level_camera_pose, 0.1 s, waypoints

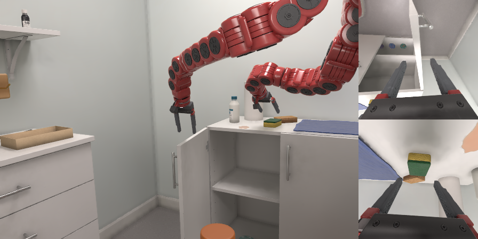R 452 216 1486, 48 66 58, -77 0 64, 80. L 22 257 1276, 10 92 38, -92 -6 38, 60. Camera 1104, -1 16 99, 100 4 0
R613554621548566558423500564080 L506564569510592538408494538060

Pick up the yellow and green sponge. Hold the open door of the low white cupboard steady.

L506565569
